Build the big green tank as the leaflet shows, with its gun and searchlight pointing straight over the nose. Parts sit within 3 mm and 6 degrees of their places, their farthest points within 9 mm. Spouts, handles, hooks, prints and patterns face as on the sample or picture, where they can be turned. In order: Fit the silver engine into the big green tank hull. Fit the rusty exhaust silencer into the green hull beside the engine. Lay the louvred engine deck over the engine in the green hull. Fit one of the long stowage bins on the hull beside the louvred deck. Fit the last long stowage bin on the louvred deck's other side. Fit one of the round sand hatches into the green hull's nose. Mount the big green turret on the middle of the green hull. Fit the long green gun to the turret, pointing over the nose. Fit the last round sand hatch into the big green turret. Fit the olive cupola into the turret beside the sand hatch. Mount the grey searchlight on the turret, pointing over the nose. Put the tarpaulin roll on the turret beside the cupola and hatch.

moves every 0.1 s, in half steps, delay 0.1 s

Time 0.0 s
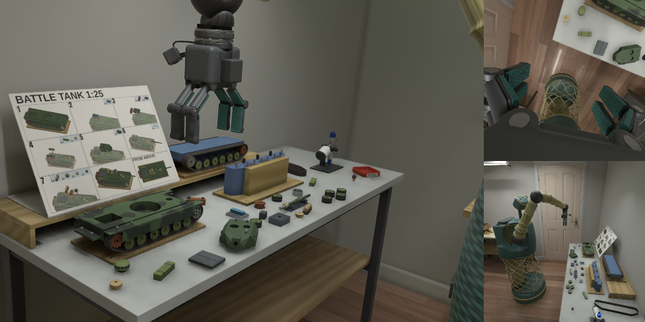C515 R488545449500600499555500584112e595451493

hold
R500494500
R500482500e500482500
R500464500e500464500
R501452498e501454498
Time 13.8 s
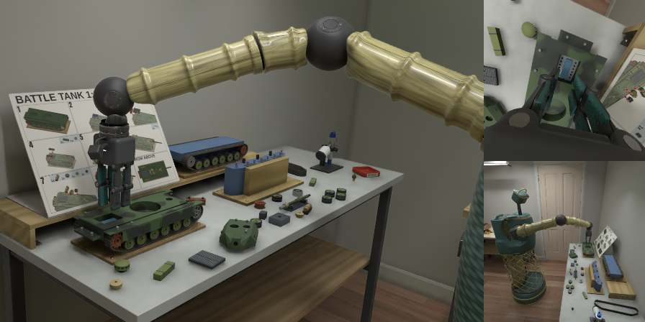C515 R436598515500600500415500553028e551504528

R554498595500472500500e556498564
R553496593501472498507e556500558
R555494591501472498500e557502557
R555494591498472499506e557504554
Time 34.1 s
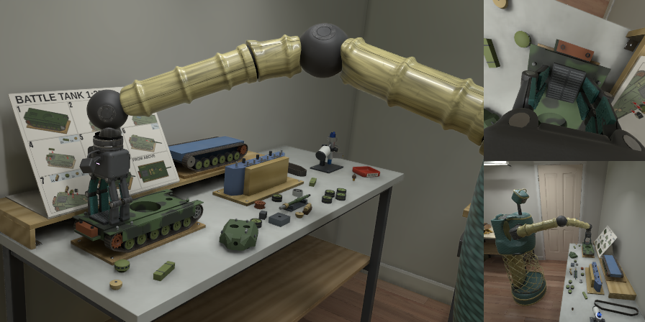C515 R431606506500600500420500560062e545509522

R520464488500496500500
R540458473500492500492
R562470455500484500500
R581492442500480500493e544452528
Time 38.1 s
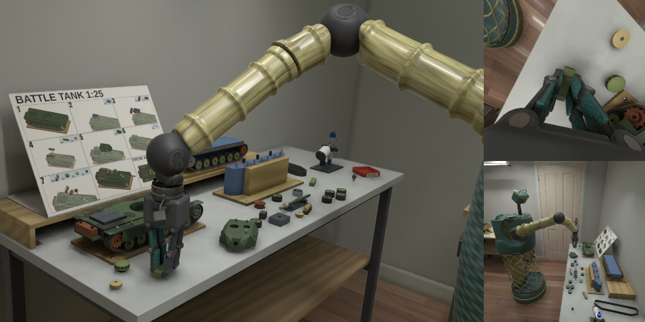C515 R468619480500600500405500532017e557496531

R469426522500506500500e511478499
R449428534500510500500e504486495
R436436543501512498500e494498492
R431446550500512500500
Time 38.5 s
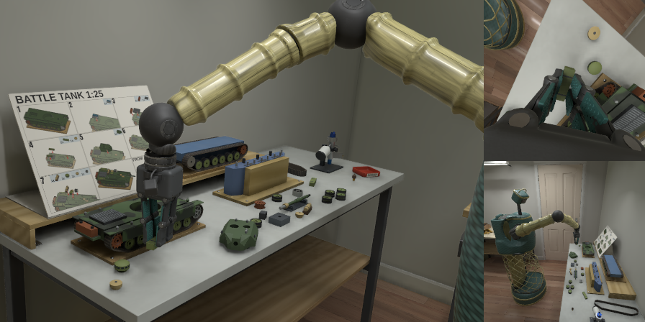C515 R460604486500600500407500537017e558493530

R423464553500514500500
R419482558502516501500
R416494558502516501500e458544476
R415494560502516501500e459550474
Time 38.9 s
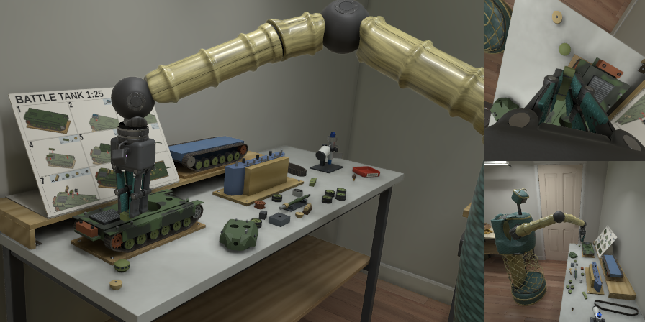C515 R445597496501600499411501546017e554497527

R417496561502516501500e454556468
R419500558503514503500
R430512548503512503500
R444522537503510503500
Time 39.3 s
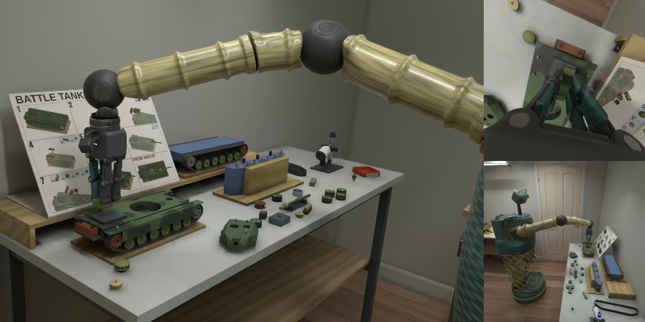C515 R425596511501600499418501557017e541512517

R468526523502506501500
R490524510
R500516500
hold
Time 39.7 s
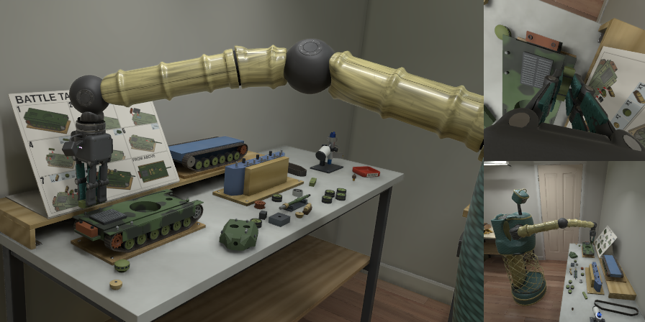C515 R420601515501600500420501560017e537518514

hold
hold
hold
R500504500
R502508501
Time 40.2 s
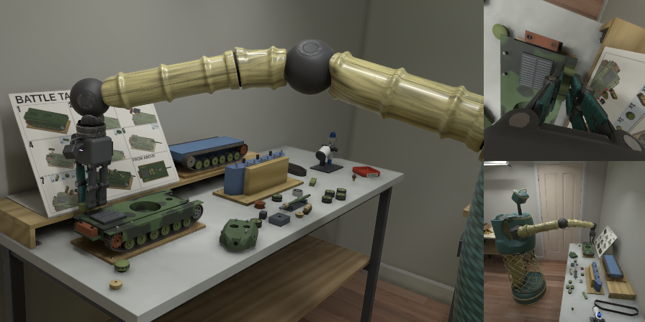C515 R420602515500600500420500560017e537518514

R502510501
R500508500
R501506498
R501506498
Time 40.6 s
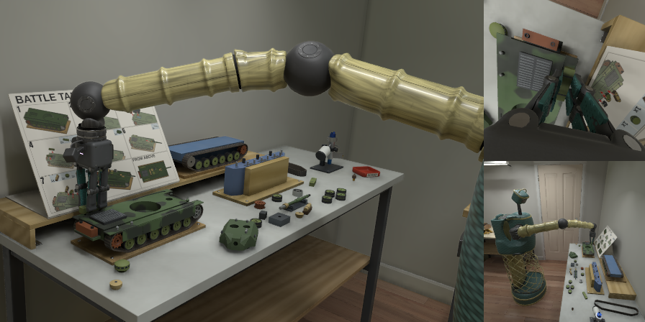C515 R420604515500600500420500560017e537519515

R500510500
R500514500
hold
hold
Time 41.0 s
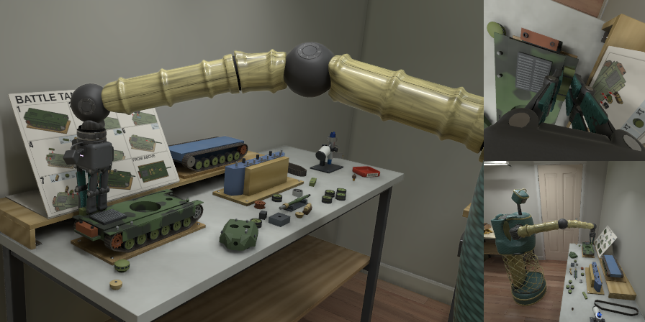C515 R420605515500600500420500560017e537519515

R501508498
hold
hold
R500512500
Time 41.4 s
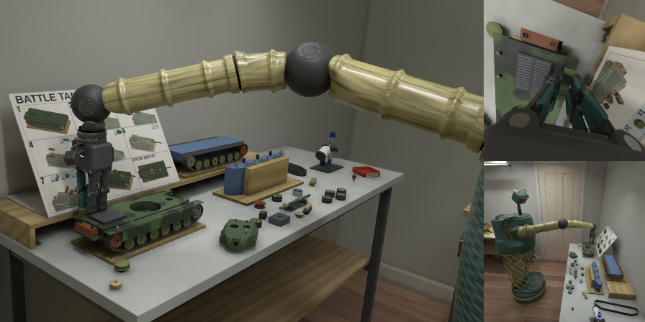C515 R420605515500600500420500560017e537519515

R500516500
hold
R501516498500500500500
hold
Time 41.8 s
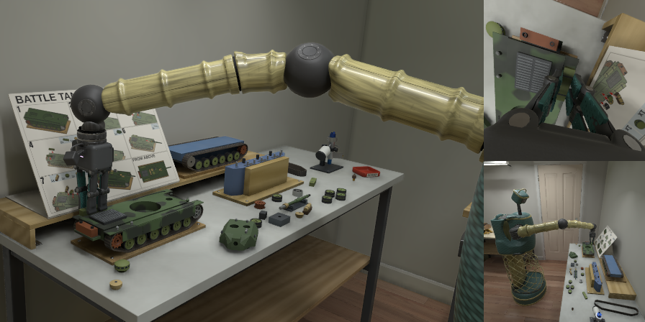C515 R420606515500600500420500560017e537520514

hold
R500510500
R500504500500500500510
R500502500500500500509
hold
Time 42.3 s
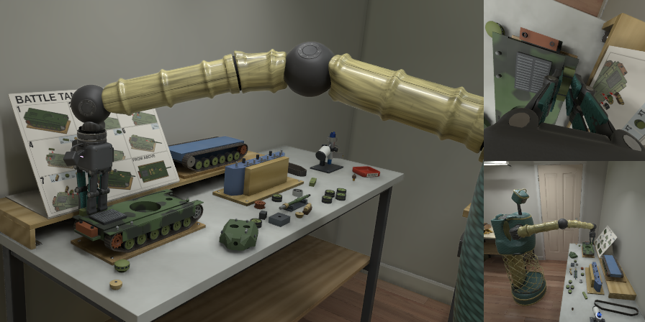C515 R420606515500600500420500560028e537519515

hold
R501496498
R500486500
R503474503e505490507
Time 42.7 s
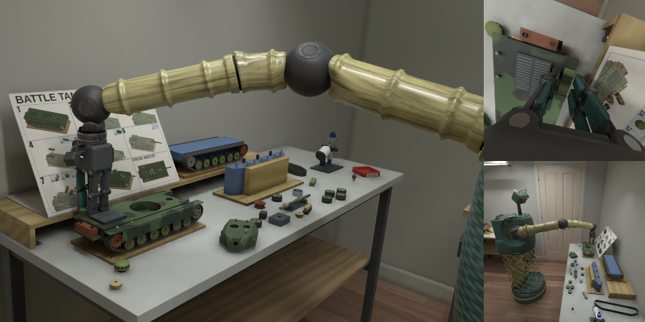C515 R420605515500600500420500560026e537519515

R517462514e519478524
R536458532498498499500
R558466555498496499500
R572482569500494500500
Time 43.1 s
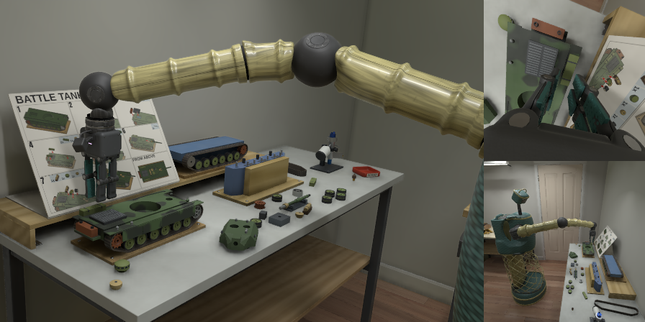C515 R427597522500600500419500559026e545511523

R580492576500494500500e573464578
R580494576498494499500e576474575
R580494576498494499500e574476568
R580494573498494499500e573480562
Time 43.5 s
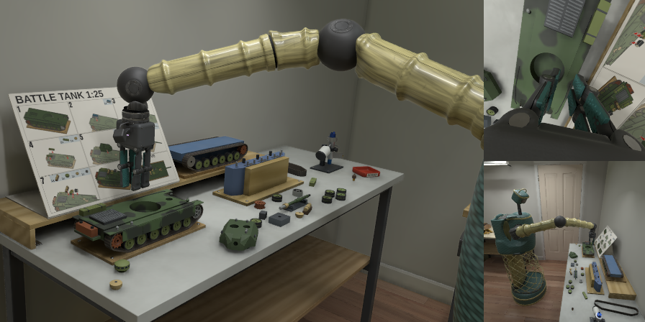C515 R444596538500600500416500555026e561504539

R579494575500494500500e574482558
R580494576500494500500e575482554
R579494575498494499500e575488551
R579492575500494497503e574492548
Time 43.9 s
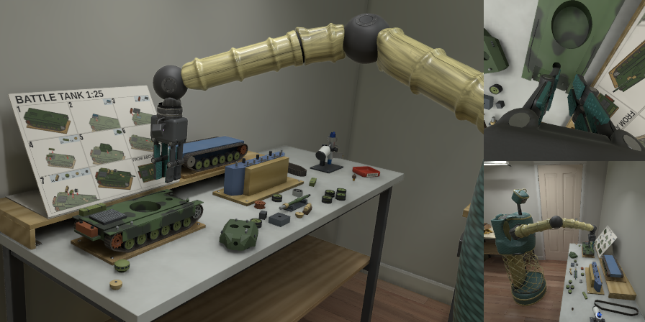C515 R461594554499600500414499551026e577501551

R580494576501494498500e574494545
R579494575500494500500e575492541
R580492573498494499500e575496538
R580492573500494497500e573502537
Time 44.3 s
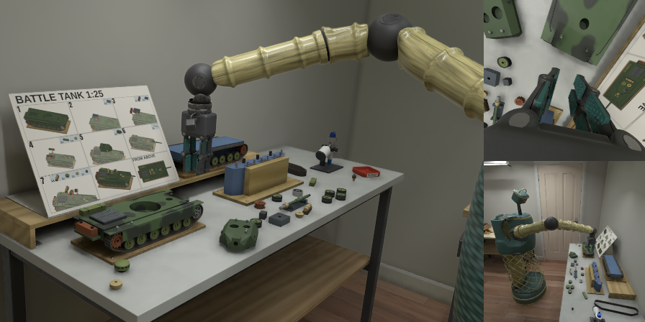C515 R479593571499600500412500547029e594499560

R579494575501494498500
R579494575500494500500
R580494573
R579494575501496498500e572508525
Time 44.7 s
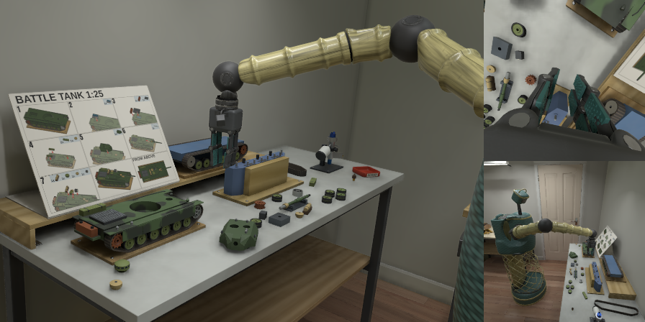C515 R496592588499600500410499543029e610499567

R577496573501494498500e569516526
R578498572498492499500
R580498573498494499500
R580498573501494498503
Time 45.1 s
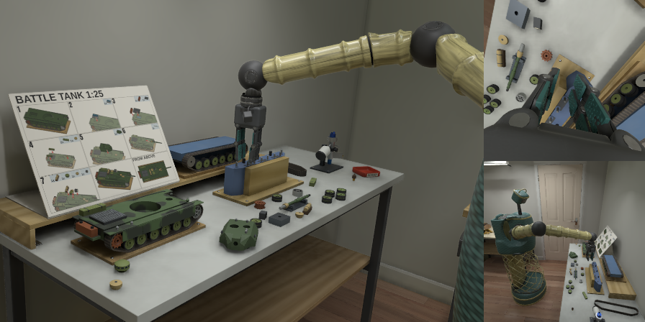C515 R513591604500600499408500539029e626502572

R579498575501494498500e563516515
R577500573500494500500e561520514
R579500575500494500500e558518511
R579500575501494498500e555518509
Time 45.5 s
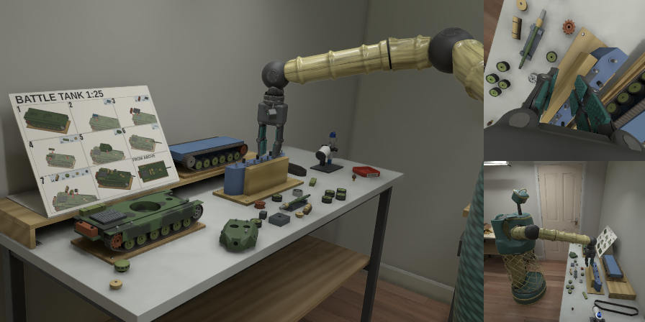C515 R530591621500600500406500535032e639506575

R577496573501494498500e551518508
R577498573500496500500
R580498573500494500500
R580500573501494498500
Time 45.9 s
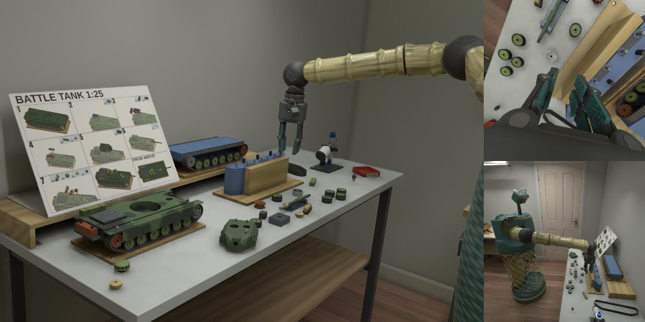C515 R548591637500600499405500530032e649510576

R575508572501494498500e533522504
R569522567e526530506
R560552557501496498500
R549576545
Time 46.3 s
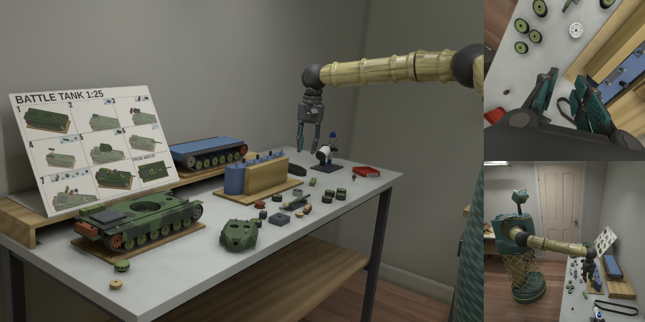C515 R563597652500600499404500527032e655515577

R536584532502496501500
R525574523
R512552510
R503532500501500498500
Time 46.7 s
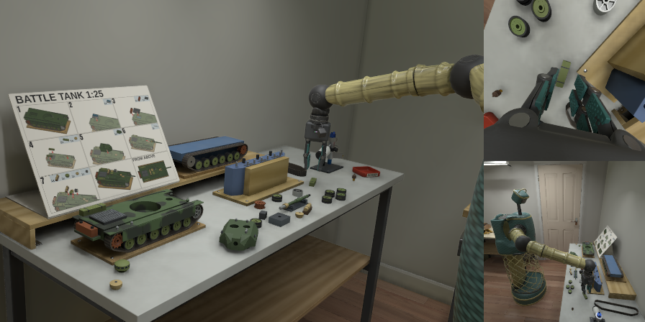C515 R569613658500600499403500525032e655521579

R497512495
hold
hold
hold
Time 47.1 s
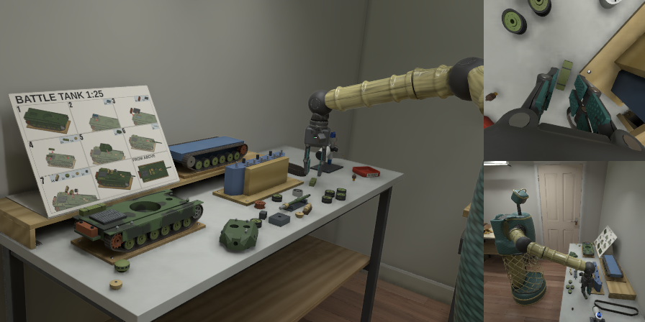C515 R569615658500600500403500525032e654521579

hold
R500500497
hold
hold
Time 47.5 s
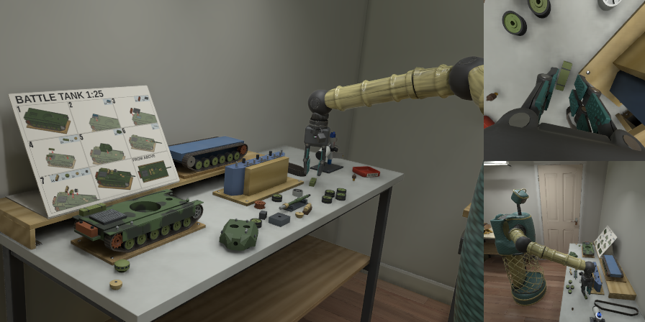C515 R569614657500600500403500525032e654521579

R501502498
hold
hold
hold
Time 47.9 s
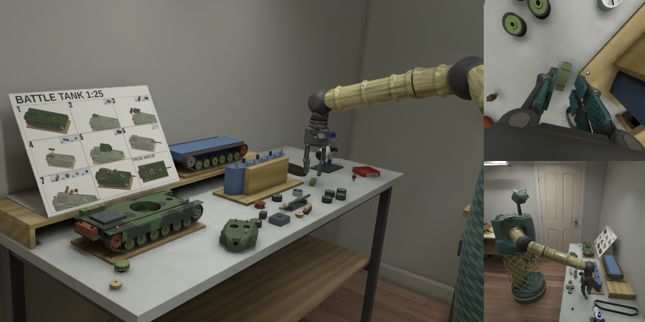C515 R569615657500600500403500525032e654522579

R506512499500500500497
R505520497500502500500
R503524497e503516503
R498524496
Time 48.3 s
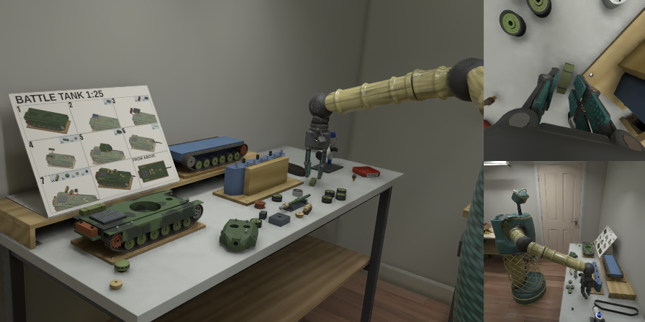C515 R570618657500600500403500526029e654523579

R500524497
R498516496
R498506496
hold
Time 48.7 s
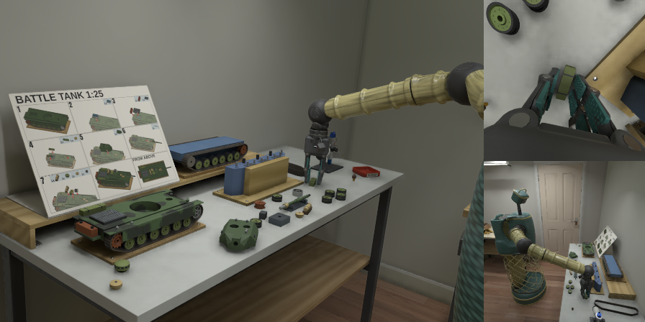C515 R570623657500600500403500526029e654525579

hold
hold
hold
R498496496
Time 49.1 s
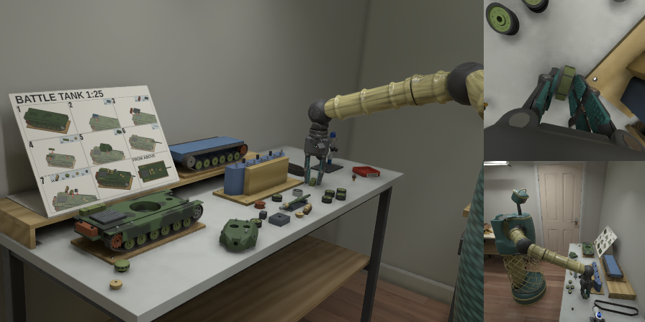C515 R570623657500600500403500526029e654525579

R498496496
hold
hold
hold
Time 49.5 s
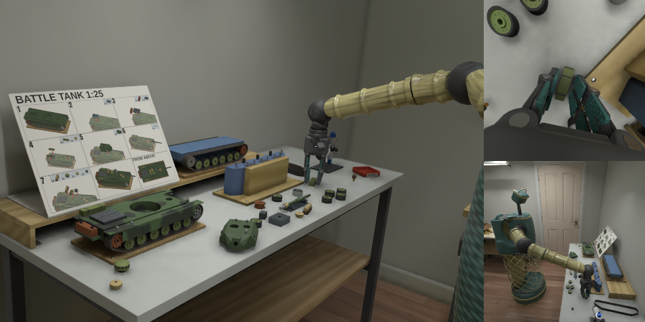C515 R569622656500600500403500526029e654525579

R500500500500500500485
hold
hold
hold
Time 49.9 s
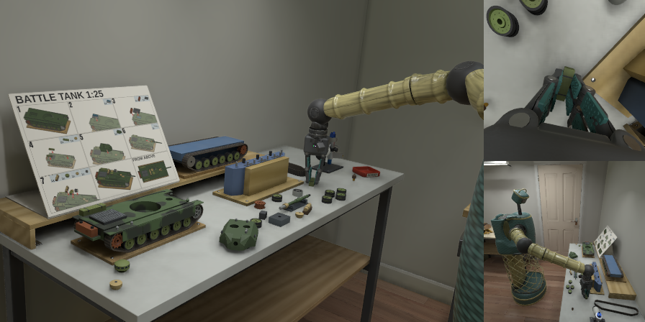C515 R569622656500600500403500526017e654525579

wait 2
R501488498
R500474497
R495446493
R489424486
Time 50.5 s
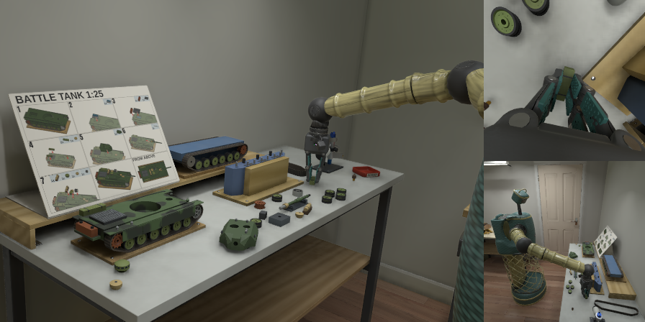C515 R569619656500600500403500526017e655523579

R475414467500502500500
R462414448500504500500e511468493
R449420435500504500500e502470494
R443432428498504499500e496470492
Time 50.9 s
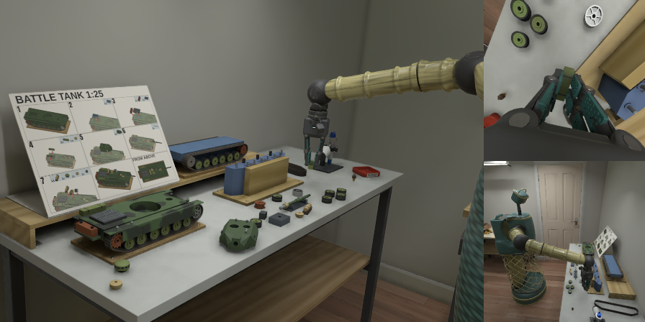C515 R564601649500600500404499528017e658515577

R437448420498506499500e487474494
R433466414498506499500e481478495
R432482413500506500500e475480495
R430492415500506500500e471486497
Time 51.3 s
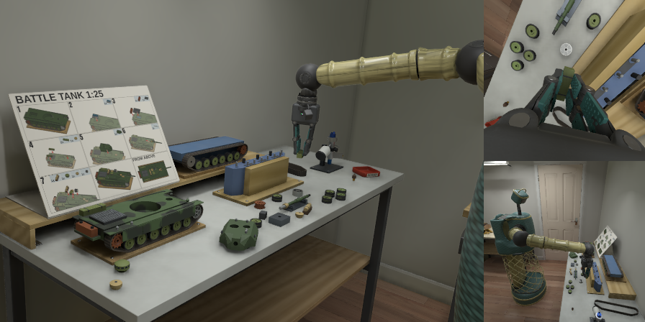C515 R550591632500600500405500532017e653508576

R433500417
R436502420499506502500
R438504421499506502500
R435502418499506502500e454486493
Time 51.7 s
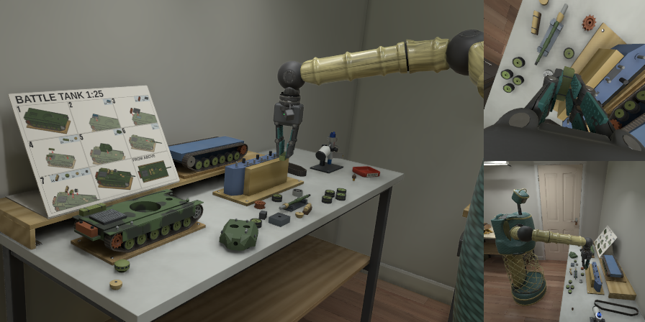C515 R535591614500600501407500536017e645504574

R430498415499506502500e451488494
R430498412500506500500e446482490
R430498412500506500500e440480488
R433500414500506500500e442484486
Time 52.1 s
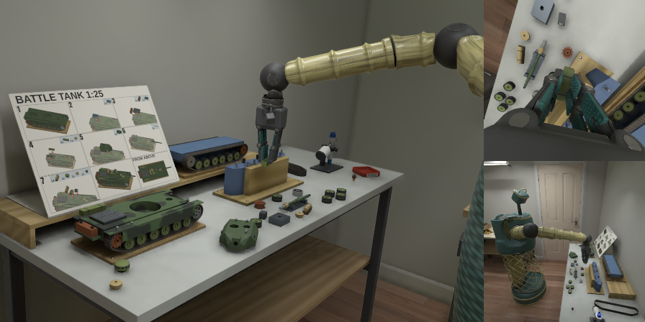C515 R520591595500600501408500540017e633500572

R432502416499506502500
R433502414499506502500
R432502413500506500500e434486480
R433502414500504500500e432488478
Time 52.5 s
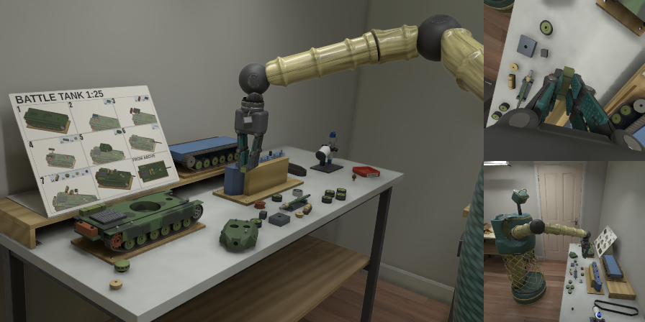C515 R506592577500600500410500544017e619496568

R432504416500504500500e431492477
R432502416499506502500
R433502414499506502500
R432500413500506500500e427492466
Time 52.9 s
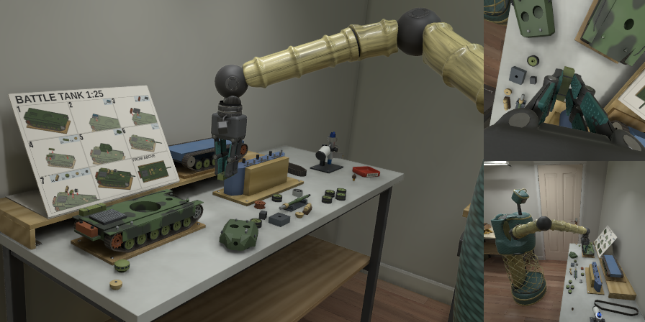C515 R491593558500600500412500548017e603494562

R430502415500506500500e425498465
R432504416500506500500e428496462
R432504416499506502500e428498459
R433502414500506503500e429496455
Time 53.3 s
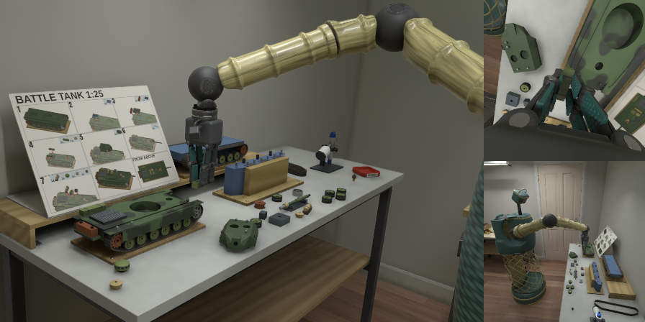C515 R476593540501600500414501551017e586493553

R433502414502506501500e430500453
R432502416500506500500e427506451
R432504416500506500500e429508447
R432504416e431510446
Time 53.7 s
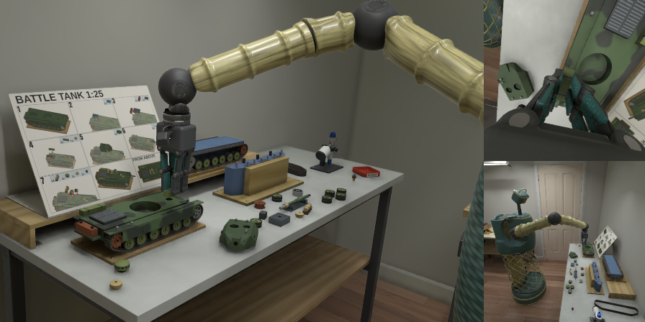C515 R461594521501600500417501556017e570494542

R433502414500506503500e430510443
R435504416500506503500e434512441
R441516426499504502500
R453524441500504500500
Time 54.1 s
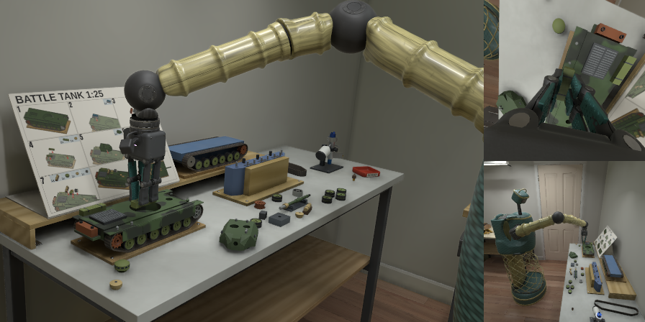C515 R447595503500600500419500559017e556497530

R474528468
R492526491
R502514501
R502504501
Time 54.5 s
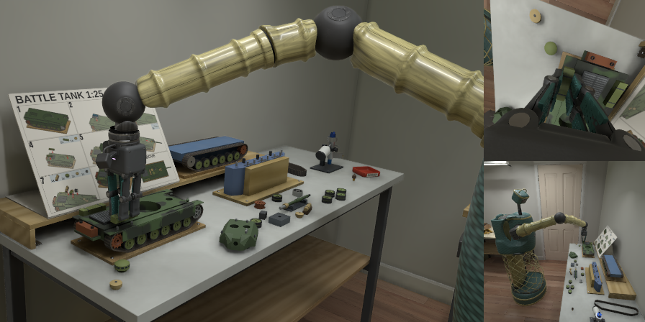C515 R442601497501600500420500560017e551500526

hold
hold
hold
hold
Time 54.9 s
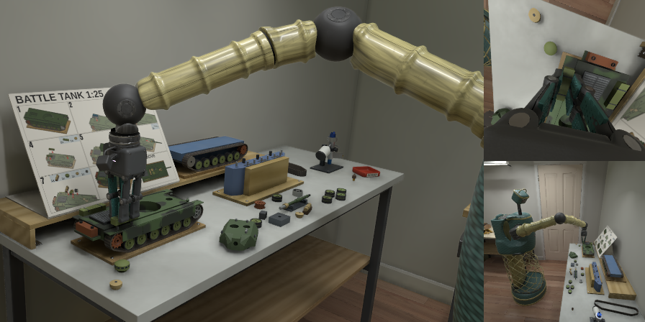C515 R442601497500600500420500560017e551500526

hold
hold
R502500501
hold
hold
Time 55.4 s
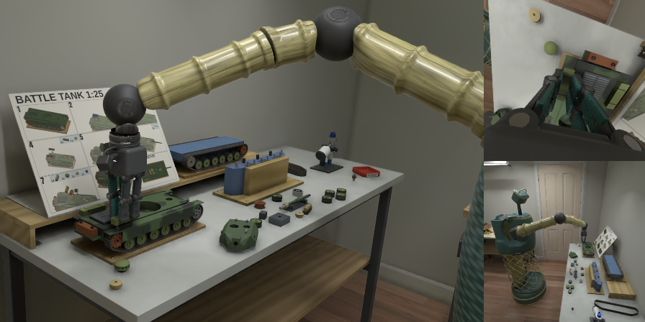C515 R442601497500600500420500560017e551500526

R500500500
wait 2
R498504499
R498508499
R500508497
